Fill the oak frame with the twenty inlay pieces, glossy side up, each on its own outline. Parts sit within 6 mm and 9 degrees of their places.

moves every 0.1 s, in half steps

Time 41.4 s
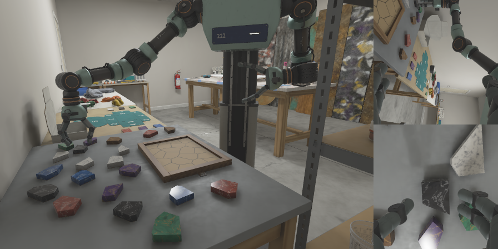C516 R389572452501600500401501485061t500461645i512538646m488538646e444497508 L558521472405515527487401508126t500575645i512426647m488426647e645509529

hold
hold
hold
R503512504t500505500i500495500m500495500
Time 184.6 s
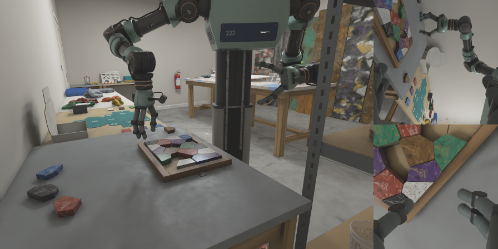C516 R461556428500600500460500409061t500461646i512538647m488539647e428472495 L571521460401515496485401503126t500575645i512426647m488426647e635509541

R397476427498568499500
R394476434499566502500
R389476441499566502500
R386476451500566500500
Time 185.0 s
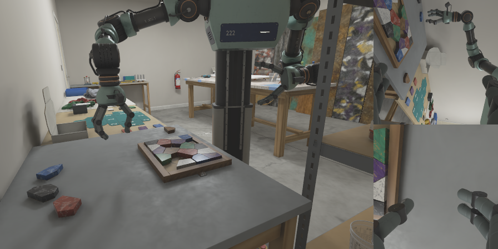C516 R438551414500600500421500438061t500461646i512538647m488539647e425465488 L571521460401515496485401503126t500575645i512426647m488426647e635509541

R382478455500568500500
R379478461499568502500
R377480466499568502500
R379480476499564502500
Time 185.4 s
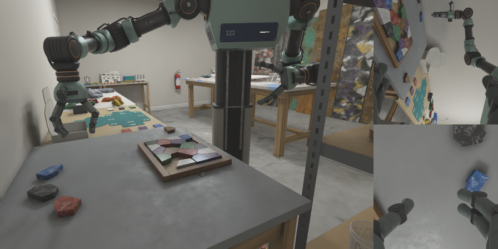C516 R412547406501600500401501483061t500461646i512538647m488539647e428473483 L571521460401515496485401503126t500575645i512426647m488426647e635509541

R389482483499560502500
R401484489500552504500
R421488494501542503500
R439490498501532503500
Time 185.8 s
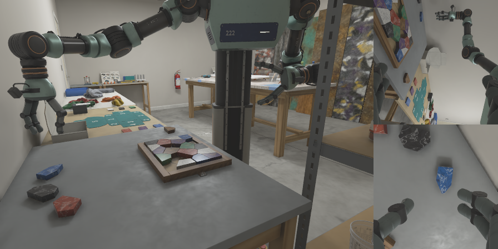C516 R393544403501600500402501519061t500461646i512538647m488539647e432478473 L571521460401515496485401503126t500575645i512426647m488426647e636509541

R461492499501522503500
R478494501501512503500
R490496502
hold
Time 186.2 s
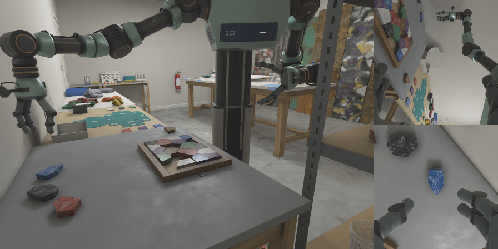C516 R388544403501600500403501526061t500461646i512538647m488539647e434478468 L571521460401515496485401503126t500575645i512426647m488426647e636509541

R501498503499500502500
hold
hold
R504500502 L502502501
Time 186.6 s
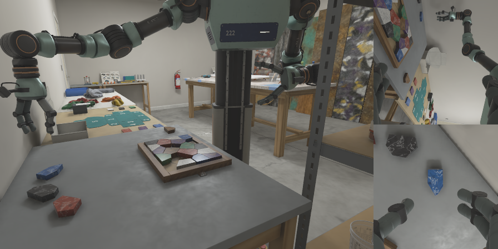C516 R388544403500600500404500526061t500461646i512538647m488539647e434478468 L571521460401515496485401503126t500575645i512426647m488426647e636509541

R504512502e500516500 L502514501e498516499
R504530502e500534500 L504532502e500534500
R502546501e501546498 L503546504e500546500
R502552501e504550497 L501554503e496546500
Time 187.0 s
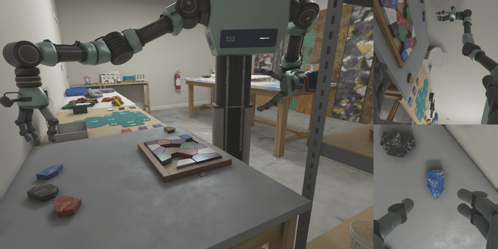C516 R388552403500600500404500526061t500461646i512538647m488539647e434484468 L571529460401515496485401503126t500575645i512426647m488426647e636514541

R501548503e503546499 L502550501e494544499
R501540503e500542500 L502542501e498542499
R501536503e500542500 L503540504e500542500
R504538502e500544500 L503542504e500544500
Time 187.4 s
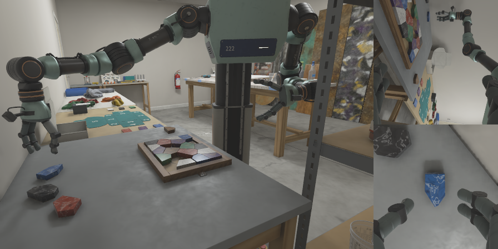C516 R388561403500600500404500526061t500461646i512538647m488539647e434494468 L571539460401515496485401503126t500575645i512426647m488426647e635523541

R504538502e499544502 L504540502e500546500
R502526501e496536503 L502526501e504542500
R501512503 L502512501
hold
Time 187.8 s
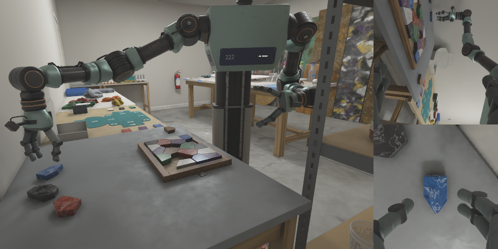C516 R388566403500600500403500526061t500461646i512538647m488539647e434501468 L571543460401515496485401503126t500575645i512426647m488426647e636531541

hold
hold
hold
R503510499500502500500
R503522499500504500500
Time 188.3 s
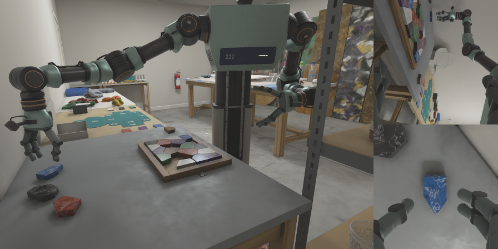C516 R388567403500600500404500527061t500461646i512538647m488539647e434501468 L571543460401515496485401503126t500575645i512426647m488426647e636531541

R503528499500504500500
R502522501500504500500
R502512501
hold
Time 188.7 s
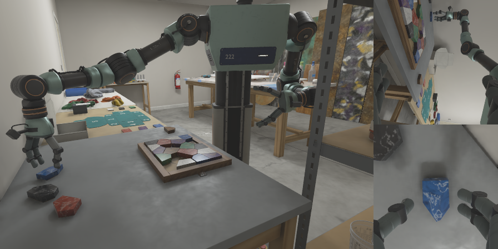C516 R388572403501600500404500529061t500461646i512538647m488539647e436503466 L571543460401515496485401503126t500575645i512426647m488426647e636531541

R501498503
hold
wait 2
R503496504
R503494504
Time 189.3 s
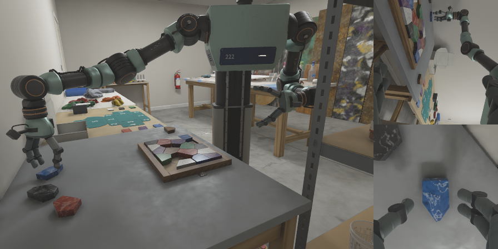C516 R388572403500600500404500529061t500461646i512538647m488539647e436503466 L571543460401515496485401503126t500575645i512426647m488426647e636531541

hold
hold
hold
R502514501t500505500i500495500m500495500
R504528502
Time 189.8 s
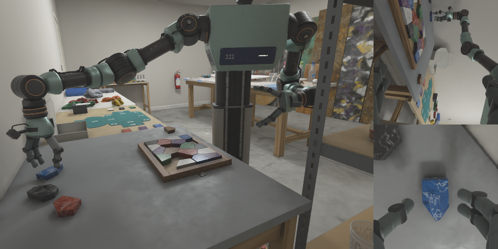C516 R388573403500600500404500529059t500461646i512537647m488538647e436504466 L571543460401515496485401503126t500575645i512426647m488426647e636531541

R504530502t500505500i500495500m500495500
R502518501t500505500i500495500m500495500
R502508501t500505500i500495500m500495500
Rt500505500i500495500m500495500
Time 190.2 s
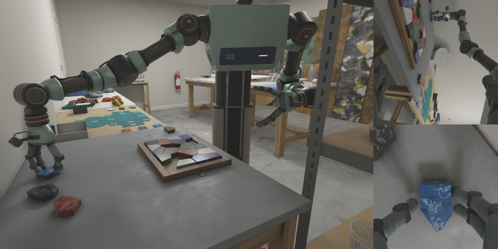C516 R389578403500600500404500529047t500468646i512531647m488532647e438505464 L571543460401515496485401503126t500575645i512426647m488426647e636531541

Rt500505500i500494500m500494500
Rt500506500i500494500m500494500
Rt500501500i500499500m500499500
Rt500505499i500497499m500497499
Rt500509497i500494498m500494498
R501494503t500511497i500492498m500492498
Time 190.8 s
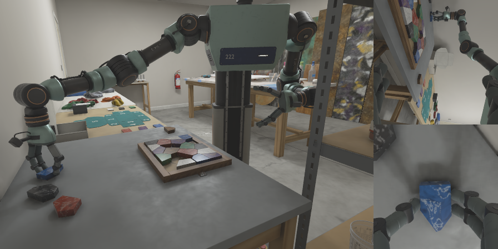C516 R389578403500600500404500529040t500471646i512527647m488528647e438505464 L571543460401515496485401503126t500575645i512426647m488426647e636531541

R501484503i500492498
R504470502499498502500t500511497i500491498m500491498
R515454496500488500500
R532444489500474500500
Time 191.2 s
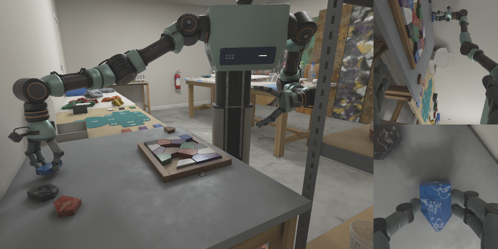C516 R390573402500600500403500526039t500472645i512527647m488528647e436504466 L571543460401515496485401503126t500575645i512426647m488426647e636531541

R561454474500460500500
R587470461500450500500
R610484450500442500500
R616494446500440500500
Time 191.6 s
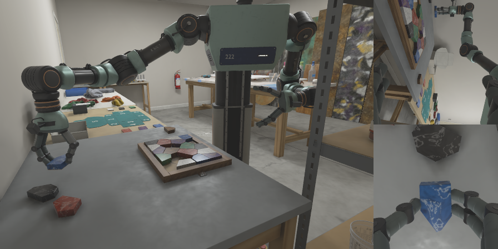C516 R406566395499600500400499492039t500472645i512527647m488528647e437506468 L571543460401515496485401503126t500575645i512426647m488426647e636531541

R617498445499438497500
R620498444499436497500
R619496445500438500500
R620496444500438500500
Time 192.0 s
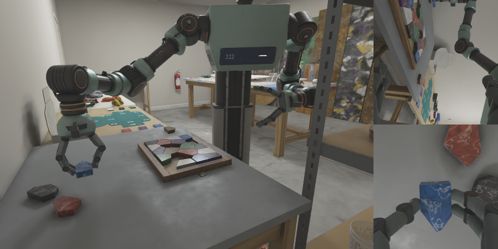C516 R430567383500600500414500449039t500472645i512527647m488528647e447516460 L571543460401515496485401503126t500575645i512426647m488426647e635531541

R621496444500438500500
R620498446500438500500
R620498446500436500500
R619496445500438500500
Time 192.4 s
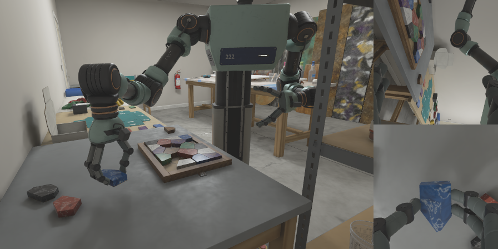C516 R455567371500600500444500417039t500472645i512527647m488528647e465524449 L571543460401515496485401503126t500575645i512426647m488426647e635531541

R620496444498436499500
R619498445498438499500
R618498447500438500500
R616496446500438500500
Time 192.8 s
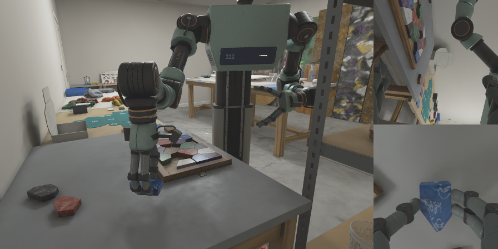C516 R480567359500600500487500401039t500472645i512527647m488528647e485524437 L571543460401515496485401503126t500575645i512426647m488426647e635531541

R608496449500442500500
R599498454498446499500
R584498462498456499500
R566498472498466499500
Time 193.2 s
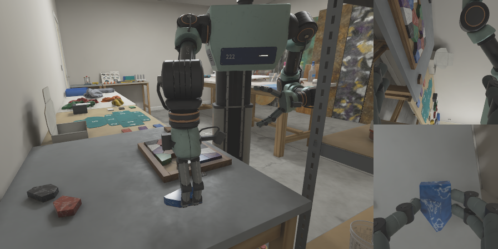C516 R501566349500600500525500403039t500472645i512527647m488528647e500518428 L571543460401515496485401503126t500575645i512426647m488426647e635531542

R544496481500476500500
R527498489500484500500
R513498495498492499500
R504498500
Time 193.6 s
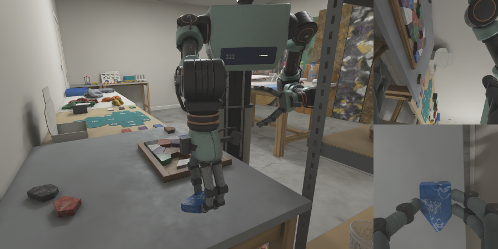C516 R508566346500600500538500407039t500472645i512527647m488528647e505514425 L571543460401515496485401503126t500575645i512426647m488426647e635531542

hold
R499498502500500500500
hold
R499496502
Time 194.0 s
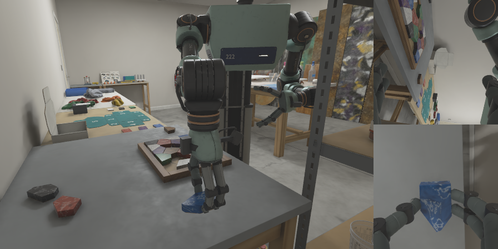C516 R508566346500600500538500408039t500472645i512527647m488528647e505514425 L571543460401515496485401503126t500575645i512426647m488426647e636531542

hold
B495503493
B486510482
B476518469
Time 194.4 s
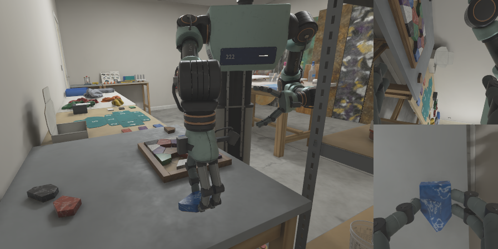C516 R505567348500600500536500407039t500472645i512527647m488528647e505515429 L571544461401515498485401503126t500575645i512426647m488426647e638531542

B466525457
B458531446
B452536438
B449539434
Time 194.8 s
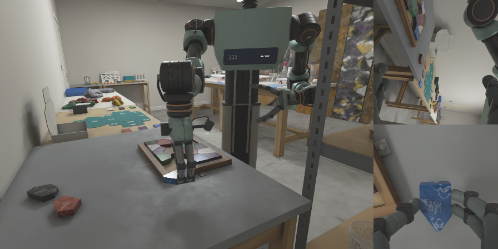C516 R494566376500600500522500402039t500472645i512527647m488528647e505515455 L576543478402515512486401506126t500575645i512426647m488426647e654531548

B447541431
B447542429
B450539433
B453536437
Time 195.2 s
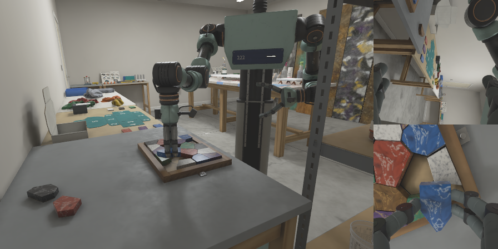C516 R486566414500600500502500400039t500472645i512527647m488528647e512514489 L587543497406515532487401508126t500575645i512426647m488426647e676531550

B459532445
B466526455
B474519466
B483512478
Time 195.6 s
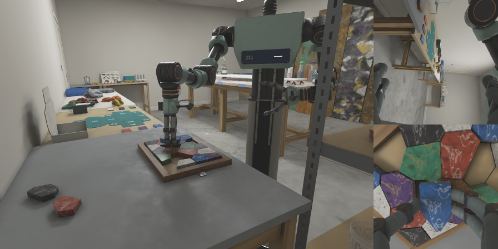C516 R485566441500600500488500401039t500472645i512527647m488528647e521514511 L596543509411514544489401510126t500575645i512426647m488426647e691531549

hold
hold
hold
hold
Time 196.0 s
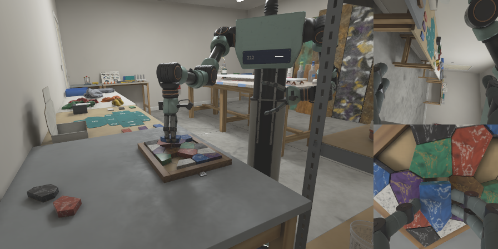C516 R484567443500600500487500401039t500472645i512527647m488528647e522514513 L597544510412515545489401510126t500575645i512426647m488426647e693531549

hold
hold
hold
hold
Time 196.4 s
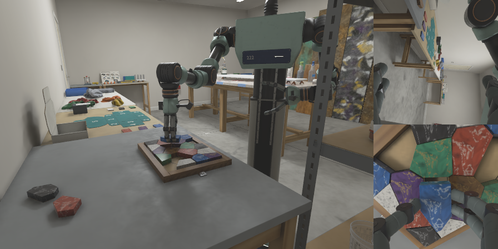C516 R485566444500600500487500401039t500472645i512527647m488528647e522515514 L597543510412515545489401510126t500575645i512426647m488426647e693531549

hold
hold
R501498503
R502502501
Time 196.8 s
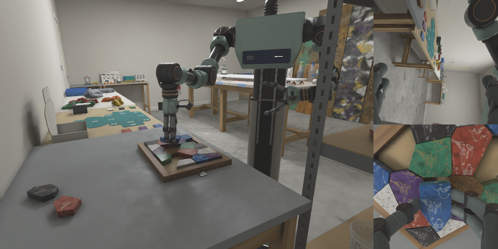C516 R485566443500600500487500401039t500472645i512527647m488528647e522515514 L597543510412515546489401510126t500575645i512426647m488426647e693531549

R500510500
R500512500
R499512502
R501506503
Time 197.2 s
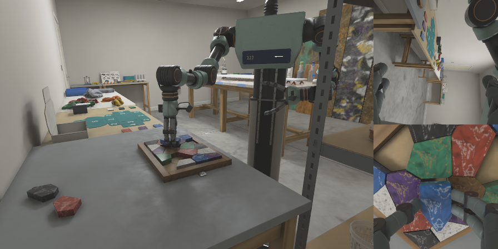C516 R484569443500600500487500401039t500472645i512527647m488528647e522514513 L597543510412515546489401510126t500575645i512426647m488426647e693531549

hold
hold
hold
hold
R499500502
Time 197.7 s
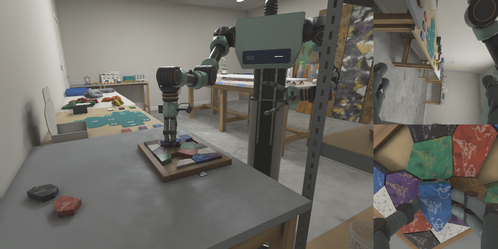C516 R485569443500600500487500401039t500472645i512527647m488528647e522514513 L597543510412515546489401510126t500575645i512426647m488426647e693531549

R499504502500502500500
R499506502
R502508501
R502506501
